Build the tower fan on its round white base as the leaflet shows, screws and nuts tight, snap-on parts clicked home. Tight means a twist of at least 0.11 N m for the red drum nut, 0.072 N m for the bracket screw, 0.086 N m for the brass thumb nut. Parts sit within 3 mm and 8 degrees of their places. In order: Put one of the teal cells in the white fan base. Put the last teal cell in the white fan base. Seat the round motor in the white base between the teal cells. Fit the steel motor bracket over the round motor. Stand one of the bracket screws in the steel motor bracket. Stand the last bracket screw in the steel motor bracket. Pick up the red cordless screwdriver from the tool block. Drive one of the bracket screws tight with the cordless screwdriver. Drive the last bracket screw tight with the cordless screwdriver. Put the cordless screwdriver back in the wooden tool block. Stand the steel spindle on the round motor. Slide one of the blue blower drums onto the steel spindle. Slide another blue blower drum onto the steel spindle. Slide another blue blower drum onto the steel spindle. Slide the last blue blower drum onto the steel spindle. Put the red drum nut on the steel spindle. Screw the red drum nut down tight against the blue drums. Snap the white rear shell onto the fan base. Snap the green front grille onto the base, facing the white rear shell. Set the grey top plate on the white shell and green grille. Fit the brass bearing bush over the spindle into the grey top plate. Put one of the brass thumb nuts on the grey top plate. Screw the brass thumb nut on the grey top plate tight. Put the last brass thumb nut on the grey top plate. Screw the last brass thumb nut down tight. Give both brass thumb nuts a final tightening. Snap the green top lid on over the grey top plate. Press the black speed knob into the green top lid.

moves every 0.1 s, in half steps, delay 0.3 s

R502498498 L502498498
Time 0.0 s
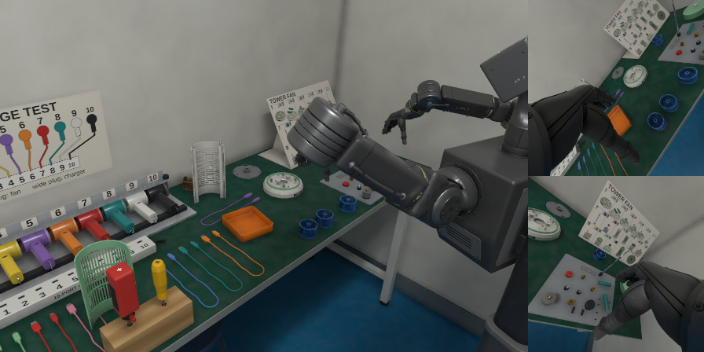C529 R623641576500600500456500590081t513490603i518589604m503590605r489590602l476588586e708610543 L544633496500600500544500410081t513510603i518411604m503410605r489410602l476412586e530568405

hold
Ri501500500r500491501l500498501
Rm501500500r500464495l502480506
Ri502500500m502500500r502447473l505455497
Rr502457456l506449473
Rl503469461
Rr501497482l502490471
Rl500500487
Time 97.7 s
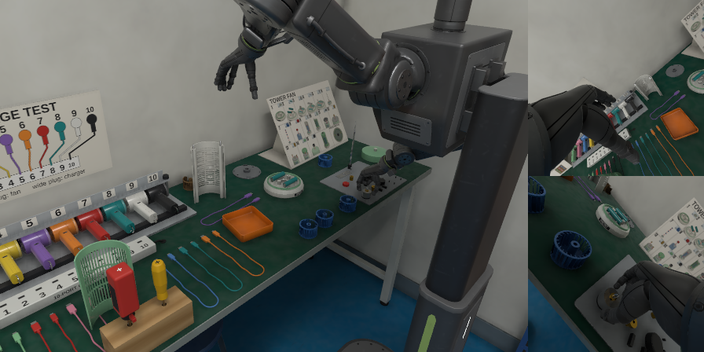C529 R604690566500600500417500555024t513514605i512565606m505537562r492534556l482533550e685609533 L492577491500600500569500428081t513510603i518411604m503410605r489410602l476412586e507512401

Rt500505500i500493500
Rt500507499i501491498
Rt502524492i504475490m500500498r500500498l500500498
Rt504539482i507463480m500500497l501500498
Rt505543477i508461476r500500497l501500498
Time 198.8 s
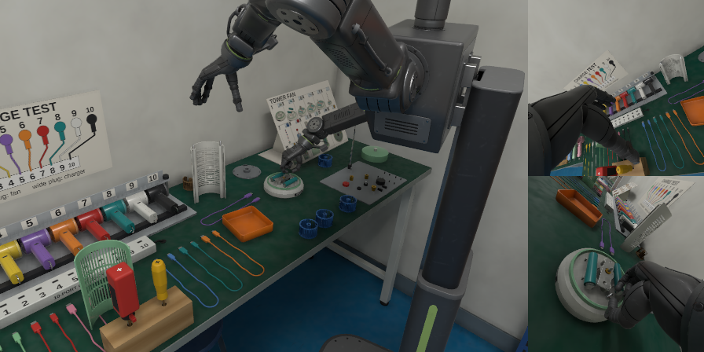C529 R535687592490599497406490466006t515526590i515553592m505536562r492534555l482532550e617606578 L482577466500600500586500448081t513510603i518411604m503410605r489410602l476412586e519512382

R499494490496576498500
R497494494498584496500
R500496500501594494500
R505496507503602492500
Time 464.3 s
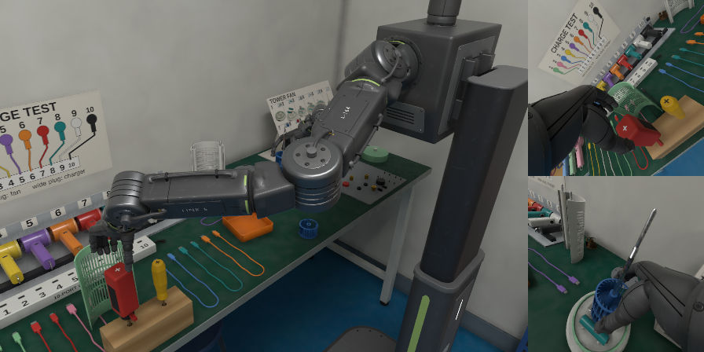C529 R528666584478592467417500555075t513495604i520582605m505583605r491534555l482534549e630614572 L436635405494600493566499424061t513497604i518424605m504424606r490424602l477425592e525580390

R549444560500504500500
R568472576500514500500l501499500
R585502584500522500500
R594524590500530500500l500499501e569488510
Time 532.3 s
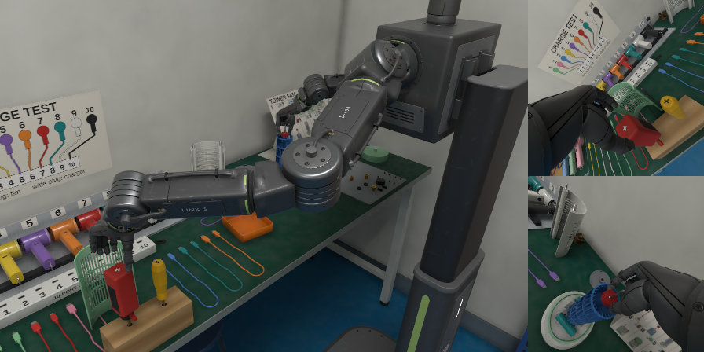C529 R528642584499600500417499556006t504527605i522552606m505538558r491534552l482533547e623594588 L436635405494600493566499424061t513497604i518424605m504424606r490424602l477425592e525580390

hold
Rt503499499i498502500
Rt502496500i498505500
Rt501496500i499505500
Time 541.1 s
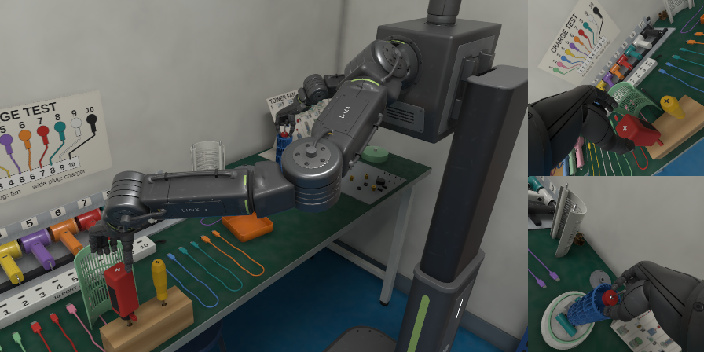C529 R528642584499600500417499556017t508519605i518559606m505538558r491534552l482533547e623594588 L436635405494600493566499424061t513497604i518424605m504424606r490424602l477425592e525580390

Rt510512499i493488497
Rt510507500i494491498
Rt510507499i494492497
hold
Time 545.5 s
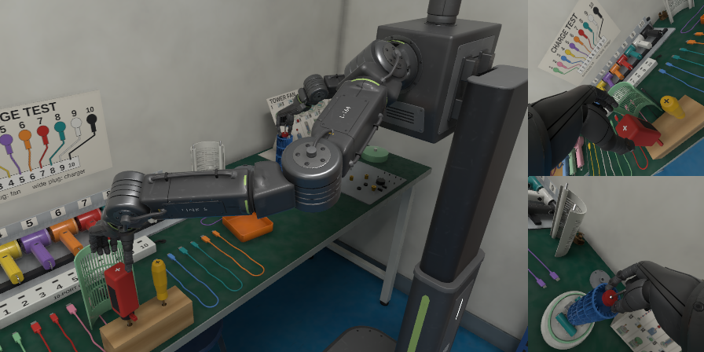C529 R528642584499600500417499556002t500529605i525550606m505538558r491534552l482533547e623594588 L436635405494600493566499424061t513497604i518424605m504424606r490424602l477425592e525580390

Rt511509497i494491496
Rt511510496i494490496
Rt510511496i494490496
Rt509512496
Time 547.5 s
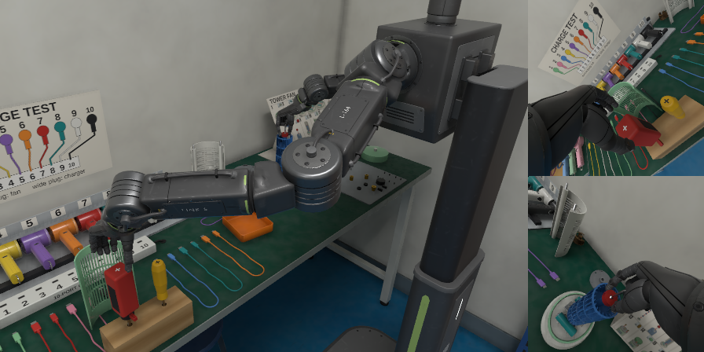C529 R528642584499600500417499556003t501529605i525550606m505538558r491534552l482533547e623594588 L436635405494600493566499424061t513497604i518424605m504424606r490424602l477425592e525580390

Rt511509497i494490496
Rt511510496i495490496
Ri496489496
Rt508513496i498489497
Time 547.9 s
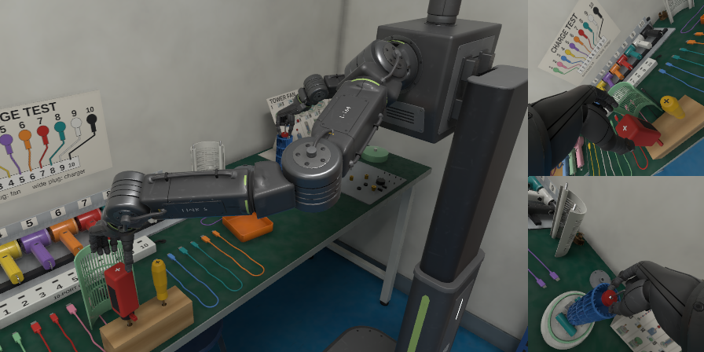C529 R528642584499600500417499556007t505526605i521553606m505538558r491534552l482533547e623594588 L436635405494600493566499424061t513497604i518424605m504424606r490424602l477425592e525580390

Rt503500500i498501500
Rt502497500i499504500
Rt501496500i499505500
Rt497497500i502503500
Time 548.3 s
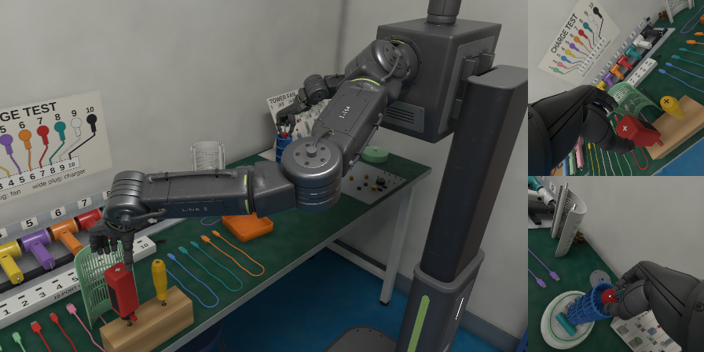C529 R528642584499600500417499556010t513523605i513554606m505538558r491534552l482533547e623594588 L436635405494600493566499424061t513497604i518424605m504424606r490424602l477425592e525580390

Rt491500500i508501500
Rt486504500i513496500
Rt486507500i513494500
Rt493508500i507492500
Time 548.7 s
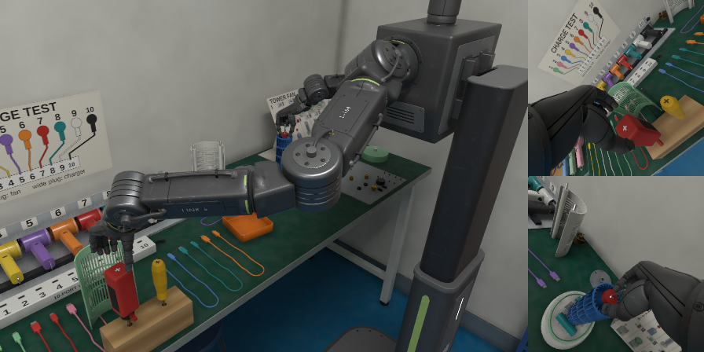C529 R528642584499600500417499556016t514520605i513559606m505538558r491534552l482533547e623594588 L436635405494600493566499424061t513497604i518424605m504424606r490424602l477425592e525580390

Rt502509499i499491498
Rt508512499i493488497
Rt509511498i493489496
Rt510506499i495491497
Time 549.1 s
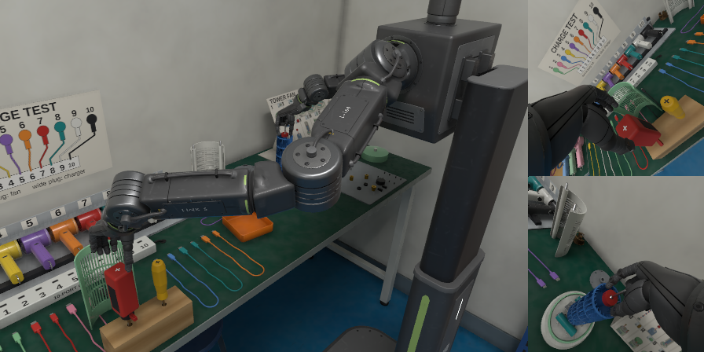C529 R528642584499600500417499556008t498525605i528554606m505538558r491534552l482533547e623594588 L436635405494600493566499424061t513497604i518424605m504424606r490424602l477425592e525580390

Ri495491497
Rt511506499i494492497
Rt511508498i493492497
Rt511509497i493491496
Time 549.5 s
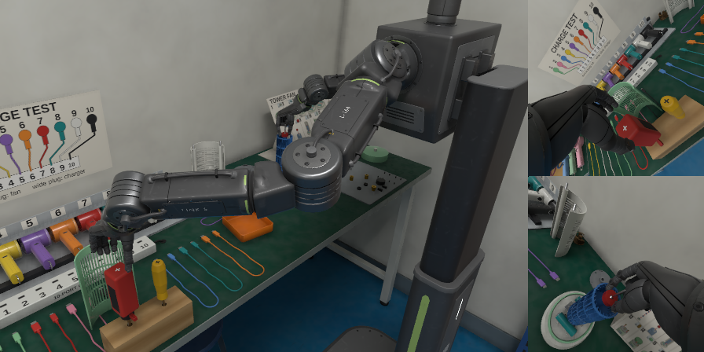C529 R528642584499600500417499556003t501529605i525550606m505538558r491534552l482533547e623594588 L436635405494600493566499424061t513497604i518424605m504424606r490424602l477425592e525580390

Rt511510496i494490496
Rt510511496i496489496
Ri497489496
Ri499489497
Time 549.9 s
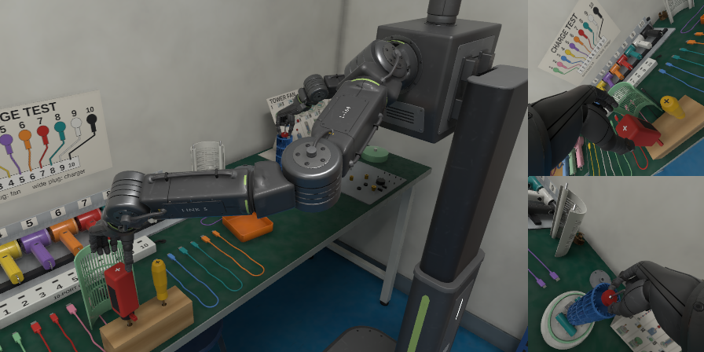C529 R528642584499600500417499556008t506525605i519553606m505538558r491534552l482533547e623594588 L436635405494600493566499424061t513497604i518424605m504424606r490424602l477425592e525580390

Rt502498500i499503500
Rt501495500i499505500
Rt499496500i500505500
Rt494498500i506502500
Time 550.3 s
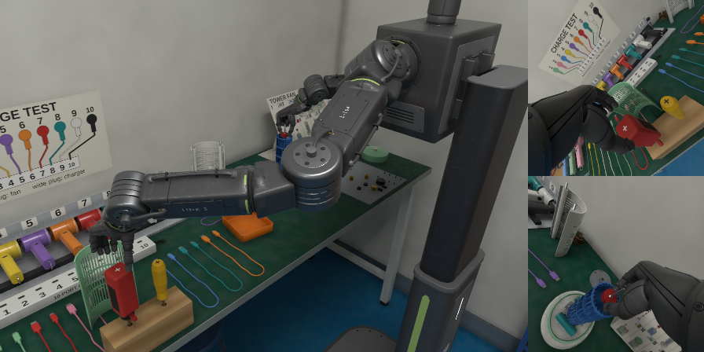C529 R528642584499600500417499556010t514523605i513554605m505538558r491534552l482533547e623594588 L436635405494600493566499424061t513497604i518424605m504424606r490424602l477425592e525580390

Rt488502500i512498500
Rt485506500i514494500
Rt489508500i509493500
Rt498509499i502492499
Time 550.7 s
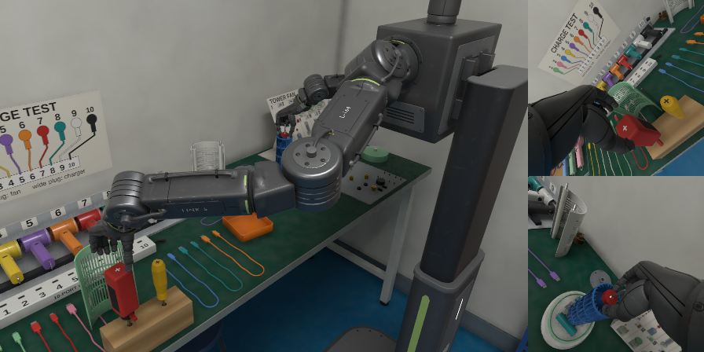C529 R528642584499600500417499556017t512519605i514559606m505538558r491534552l482533547e623594588 L436635405494600493566499424061t513497604i518424605m504424606r490424602l477425592e525580390

Rt506511499i495489498
Rt510512499i493488497
Rt510506499i494491497
Rt510506499
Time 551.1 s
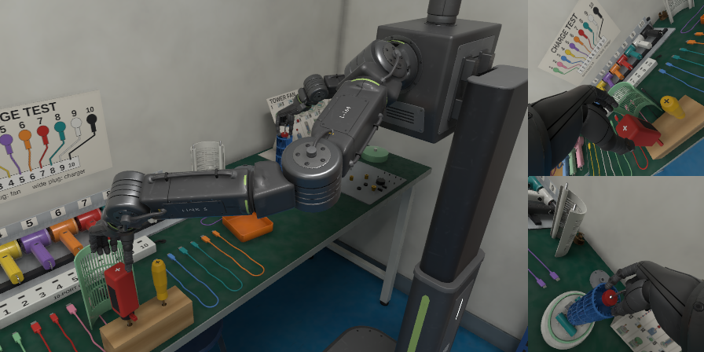C529 R528642584499600500417499556006t498527605i527552606m505538558r491534552l482533547e623594588 L436635405494600493566499424061t513497604i518424605m504424606r490424602l477425592e525580390

Rt510506499i494492497
Rt510507498i494491496
Rt511508497i494491496
Ri494490496
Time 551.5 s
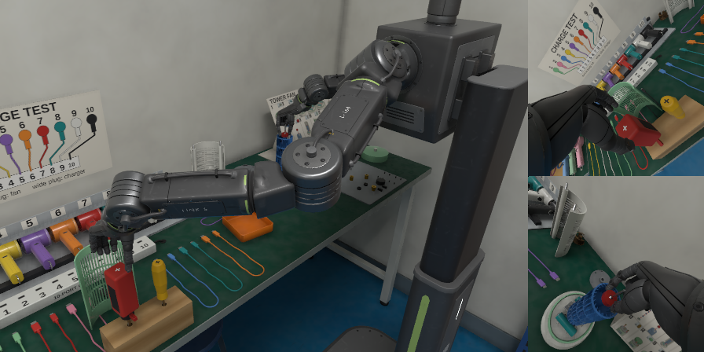C529 R528642584499600500417499556004t502528605i524551606m505538558r491534552l482533547e623594588 L436635405494600493566499424061t513497604i518424605m504424606r490424602l477425592e525580390

Rt510511496
Rt509512497i496489497
hold
Rt504499500i498502500
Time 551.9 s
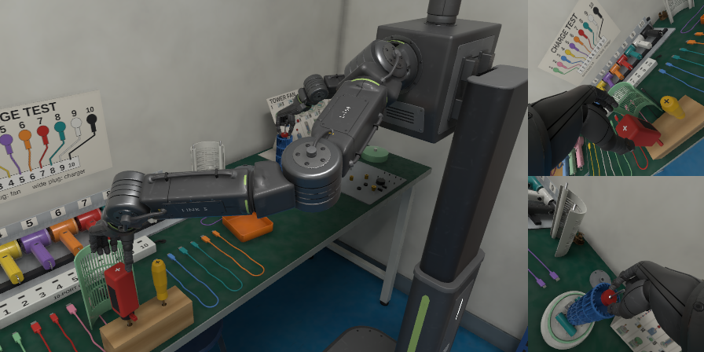C529 R528642584499600500417499556009t507525605i518553606m505538558r491534552l482533547e623594588 L436635405494600493566499424061t513497604i518424605m504424606r490424602l477425592e525580390

Rt503496500i499504500
Rt502495500i499505500
Rt497497500i503503500
Rt489500500i509500500
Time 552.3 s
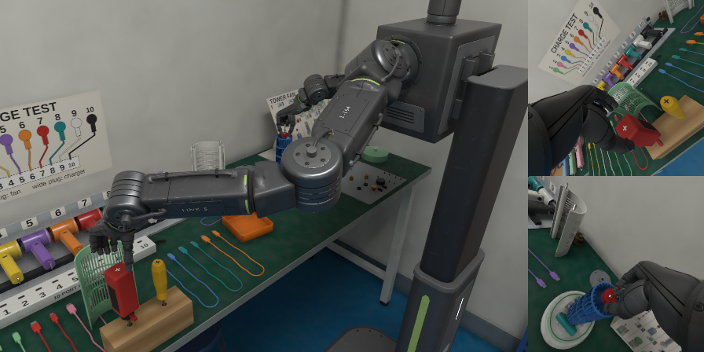C529 R528642584499600500417499556011t513523605i513555606m505538558r491534552l482533547e623594588 L436635405494600493566499424061t513497604i518424605m504424606r490424602l477425592e525580390

Rt485505500i513495500
Rt487507499i512493499
Rt494508499i505492499
Rt503510499i498490498
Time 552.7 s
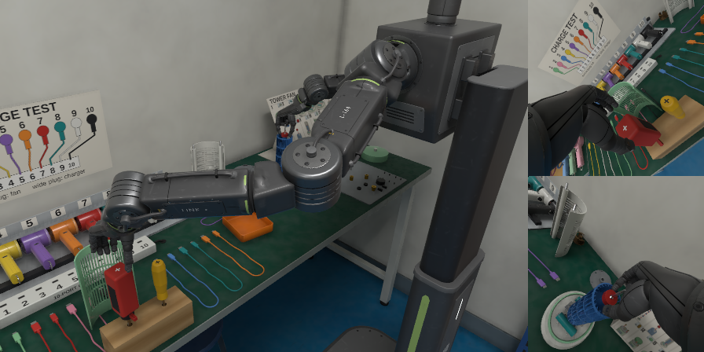C529 R528642584499600500417499556017t510519605i516559606m505538558r491534552l482533547e623594588 L436635405494600493566499424061t513497604i518424605m504424606r490424602l477425592e525580390

Rt509512499i494488497
Rt511507500i494491498
hold
Rt510506499i494492497
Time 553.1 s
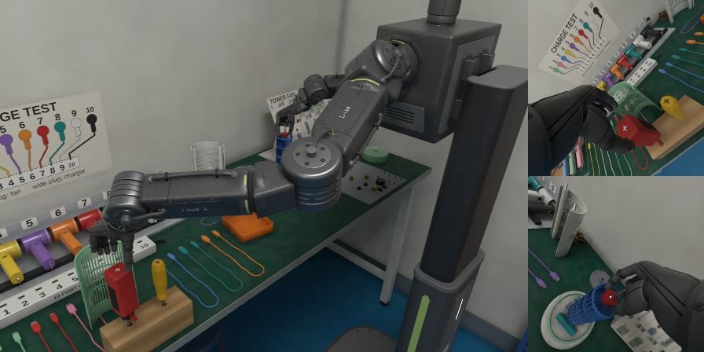C529 R528642584499600500417499556003t499528604i527550605m505538558r491534552l482533547e623594588 L436635405494600493566499424061t513497604i518424605m504424606r490424602l477425592e525580390

Rt510507498i494491496
Rt510508498i493491496
Rt511509497i493491496
Rt512510497i494490496
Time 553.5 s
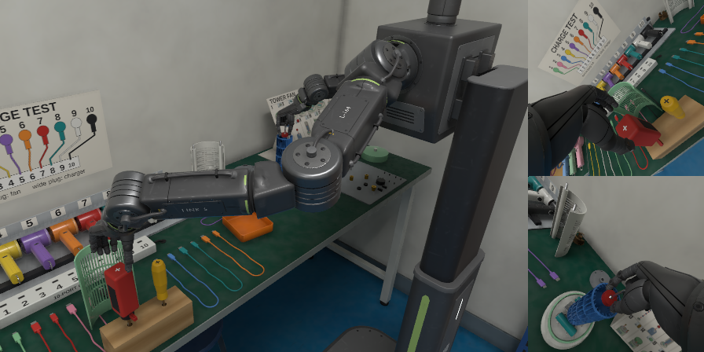C529 R528642584499600500417499556004t503528605i524551606m505538558r491534552l482533547e623594588 L436635405494600493566499424061t513497604i518424605m504424606r490424602l477425592e525580390

Ri495489496
Rt510512496
Rt505500500i497501500
Rt504498499i499504500
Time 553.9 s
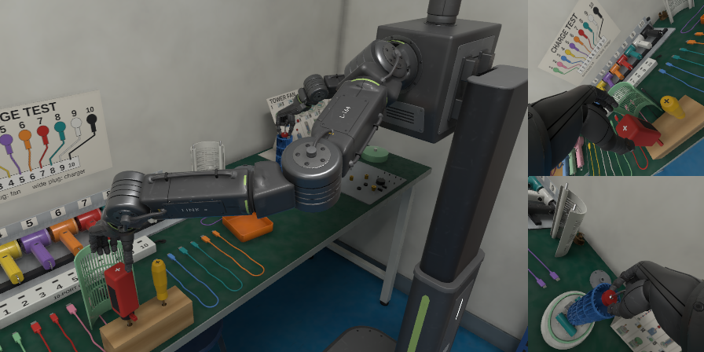C529 R528642584499600500417499556009t507524605i517554606m505538558r491534552l482533547e623594588 L436635405494600493566499424061t513497604i518424605m504424606r490424602l477425592e525580390

Rt503496500i499505500
Rt500497500i502504500
Rt492499500i507501500
Rt486503500i512497500
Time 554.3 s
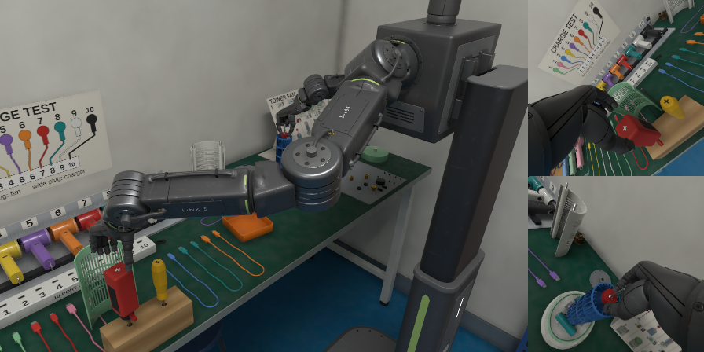C529 R528642584499600500417499556013t512522605i512556606m505538558r491534552l482533547e623594588 L436635405494600493566499424061t513497604i518424605m504424606r490424602l477425592e525580390

Rt485506500i513494500
Rt492507500i508493500
Rt500509499i500491499
Rt508512499i495488498
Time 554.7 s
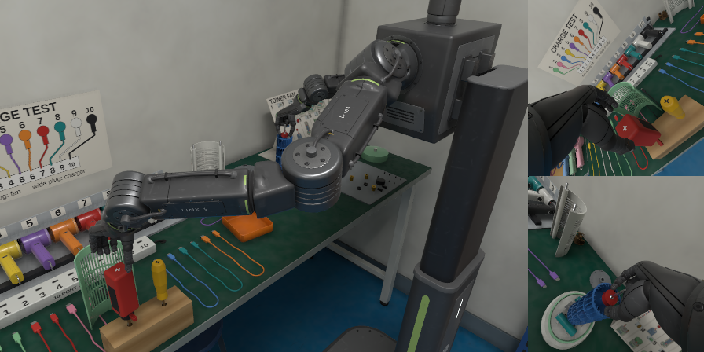C529 R528642584499600500417499556016t507520605i519559606m505538558r491534552l482533547e623594588 L436635405494600493566499424061t513497604i518424605m504424606r490424602l477425592e525580390

Rt509512498i493488496
Rt510506499i495491497
Ri494492497
Rt511506499
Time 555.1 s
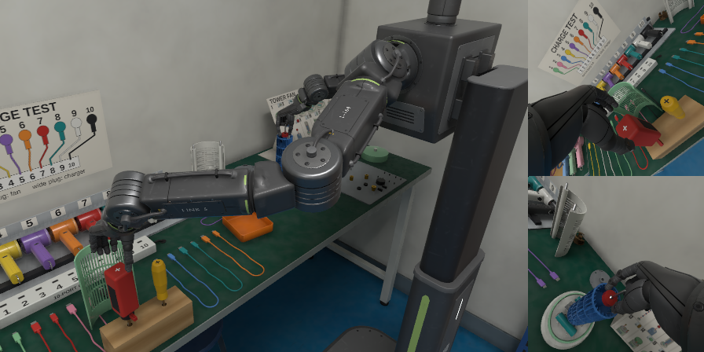C529 R528642584499600500417499556002t500529605i526550606m505538558r491534552l482533547e623594588 L436635405494600493566499424061t513497604i518424605m504424606r490424602l477425592e525580390

Rt511507498i493492496
Rt511508498i494491496
Rt512508497i494491496
Ri495490496
